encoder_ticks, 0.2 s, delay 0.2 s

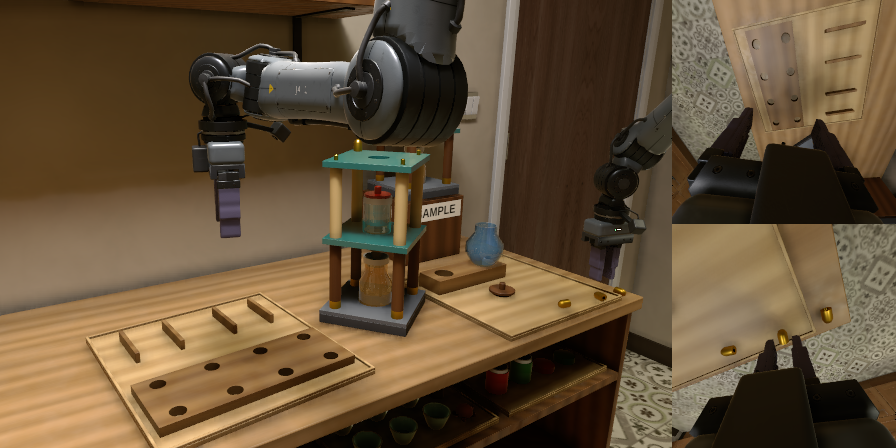R joints -3 42 -24 58 -41 -27 69, 268 -482 868, 0 0 -100, -24 -97 0, 24. L joints -5 5 1 101 40 -98 33, 387 333 1073, 0 0 -100, 96 -28 0, 85. Torso joints 769. Base. Camera -375 615 1292, 82 -51 -27, -53 -85 1
2013,2526,1769,2710,1577,1737,2837,24,1994,2107,2063,3193,2499,933,2429,85,769,0,0,2048

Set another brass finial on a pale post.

2022,2516,1763,2690,1586,1742,2825,24,1994,2108,2064,3193,2499,932,2429,85,769,0,0,2048
